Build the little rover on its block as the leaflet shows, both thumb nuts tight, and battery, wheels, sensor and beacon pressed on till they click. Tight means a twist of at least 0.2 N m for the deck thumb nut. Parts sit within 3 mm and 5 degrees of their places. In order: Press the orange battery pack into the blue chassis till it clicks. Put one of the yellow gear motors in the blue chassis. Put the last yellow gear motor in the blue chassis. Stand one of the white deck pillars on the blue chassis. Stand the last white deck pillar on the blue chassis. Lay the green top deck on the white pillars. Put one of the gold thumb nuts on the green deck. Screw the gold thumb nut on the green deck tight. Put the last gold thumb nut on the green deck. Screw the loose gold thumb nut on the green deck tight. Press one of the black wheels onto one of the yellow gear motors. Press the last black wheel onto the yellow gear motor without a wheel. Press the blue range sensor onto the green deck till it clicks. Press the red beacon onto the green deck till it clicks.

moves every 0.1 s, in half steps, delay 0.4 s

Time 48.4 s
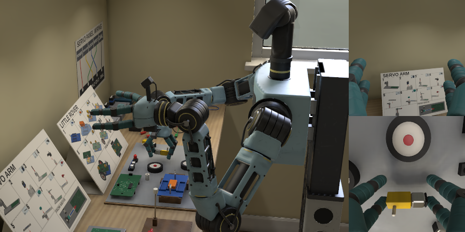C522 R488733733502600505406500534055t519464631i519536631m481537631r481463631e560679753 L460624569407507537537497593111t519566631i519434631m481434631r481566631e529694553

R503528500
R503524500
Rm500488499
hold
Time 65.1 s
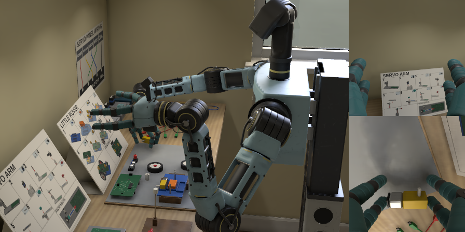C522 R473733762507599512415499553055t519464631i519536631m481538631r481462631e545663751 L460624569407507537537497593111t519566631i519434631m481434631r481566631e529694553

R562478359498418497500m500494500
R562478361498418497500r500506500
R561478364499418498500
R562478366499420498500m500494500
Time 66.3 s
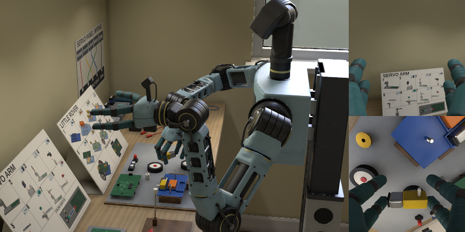C522 R500721698489599510427499431055t519464631i519536631m481537631r481463631e550663755 L460624569407507537537497593111t519566631i519434631m481434631r481566631e529694553

R541512402500436500500m500492499r500508499
R527530434500456500500m500492499
R516536467
hold
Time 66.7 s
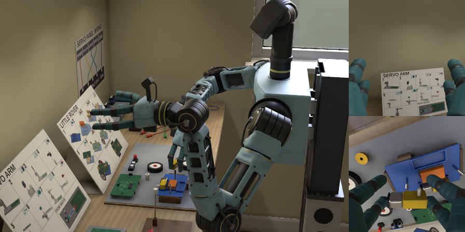C522 R509718677486599505465500406055t519464631i519536631m481537631r481463631e541664747 L460624569407507537537497593111t519566631i519434631m481434631r481566631e530694553

R503512498m500491499r500509499
hold
hold
hold
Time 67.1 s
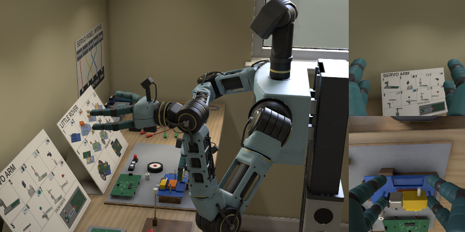C522 R512723669486599503483500401055t519464631i519536631m481537631r481463631e537667742 L460624569407507537537497593111t519566631i519434631m481434631r481566631e530694553

hold
hold
Rr500510499
R502500503m500490499
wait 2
Rm500490498
Rr500511499
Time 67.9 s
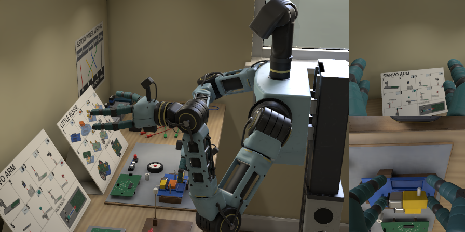C522 R512723669486599502483500401055t519464631i519536631m481537631r481463631e537668742 L460624569407507537537497593111t519566631i519434631m481434631r481566631e530694553

hold
R503500500
R502514499m500490499
R502528499499498498500
R502536499m500489499
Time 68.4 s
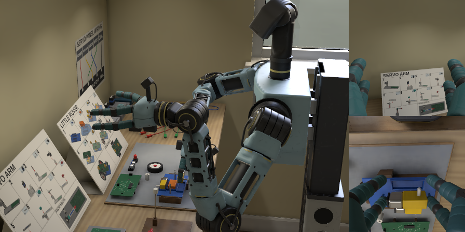C522 R512724669486599502483500401055t519464631i519536631m481537631r481463631e537668742 L460624569407507537537497593111t519566631i519434631m481434631r481566631e530694553

R502532499r500512499
R503528500
R503524500
R503518500
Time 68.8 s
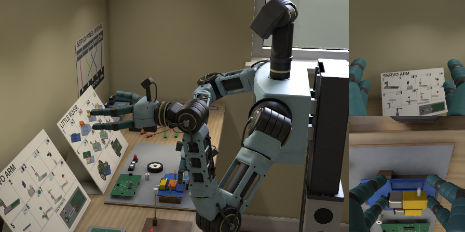C522 R512726669486599502484500401055t519464631i519536631m481537631r481463631e538669742 L460624569407507537537497593111t519566631i519434631m481434631r481566631e530694553

Rr500512498
hold
hold
Rm500488499
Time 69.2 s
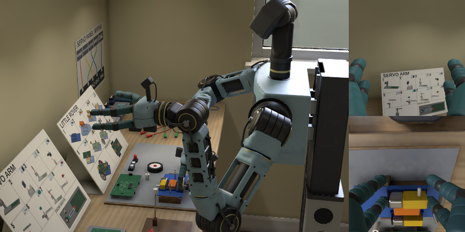C522 R512731669487599502484500401055t519464631i519536631m481537631r481463631e538671741 L460624569407507537537497593111t519566631i519434631m481434631r481566631e530694553

hold
Rt500489500i500511500m500500501r500501500
Rm500502501r500499500
Ri500510500m500504501r500497501
Rm500505501r500496501
Rm500506500r500495501
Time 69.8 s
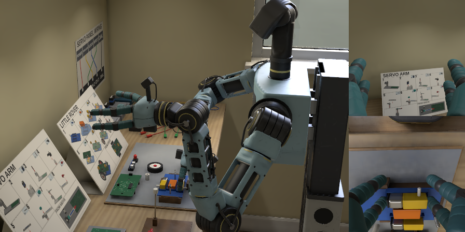C522 R512732668487599502484500401055t519464631i519536631m481537631r481463631e539671741 L460624569407507537537497593111t519566631i519434631m481434631r481566631e530694553

Rm500506499r500494500
Rm500505499r500494499
hold
R503486500
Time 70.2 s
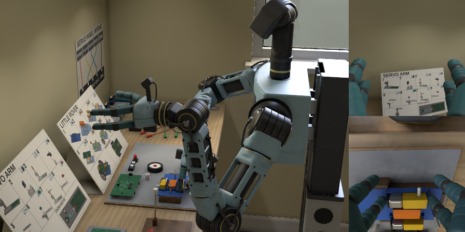C522 R512732668487599502484500401076t519453631i519546631m481540632r481460632e539671741 L460624569407507537537497593111t519566631i519434631m481434631r481566631e530694553

R503462500e491478504
R501436502
R500420503
R485422513501494502500t500512500i500488500m500488500r500512500
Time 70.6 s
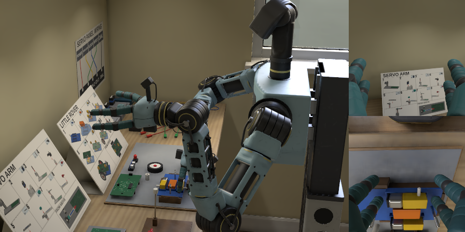C522 R512732668487599502484500401077t519453631i519547631m481546631r481454631e539671741 L460624569407507537537497593111t519566631i519434631m481434631r481566631e530694553

R461440528502484506500
R431472548501474509500t500512500i500488500m500488500r500512500
R404506565500464514500t500512500i500488500m500488500r500512500
R387530579500456517500t500512500i500488500m500488500r500512500
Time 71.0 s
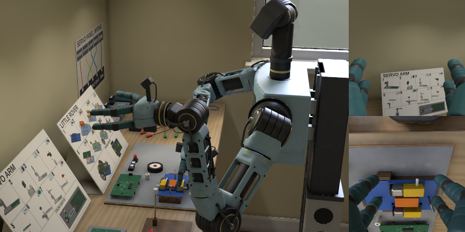C522 R512722669486599502484499401077t519453631i519547631m481546631r481453631e537665743 L460624569407507537537497593111t519566631i519434631m481434631r481566631e529694553

R379544585498452518500t500510500i500489500m500489500r500512500
R380548587498452518500t500509498i500486497m500486497r500514497
R387546582497456520500t500503500i500496500m500496500r500504500
R404540572497462517500t500510497i500486496m500486496r500513496
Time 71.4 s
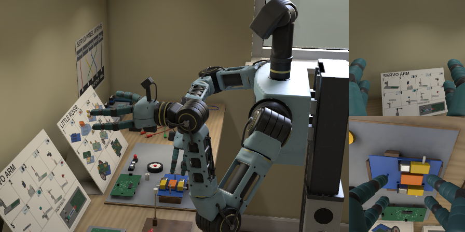C522 R500718676481598500499499400046t519469631i519532631m481532631r481468631e540662748 L460624569407507537537497593111t519566631i519434631m481434631r481566631e529694553

R427530556498472514500t500499501i500502501m500502501r500498501
R455520537498482511500
R477510519
hold
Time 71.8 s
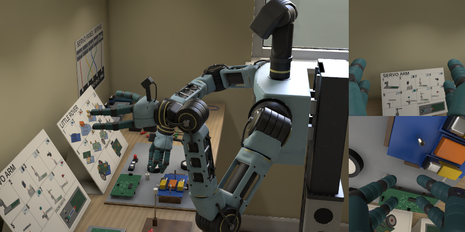C522 R483725687475596493522499403026t519479630i519521630m481520630r481479630e544662751 L460624569407507537537497593111t519566631i519434631m481434631r481566631e529694553

hold
hold
R503500500500500500500
hold
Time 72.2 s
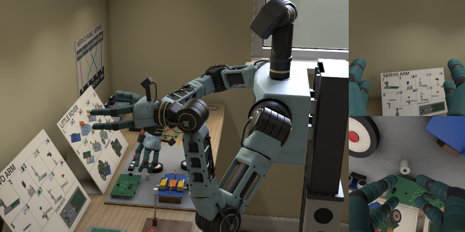C522 R472729695470595488535500406027t519478631i519522631m481521631r481478631e545663752 L460624569407507537537497593111t519566631i519434631m481434631r481566631e529694553

R503502500
R502514499
R503528498e495506493
R504540499e494508492
R504540499e495508493
R504528502e498512494
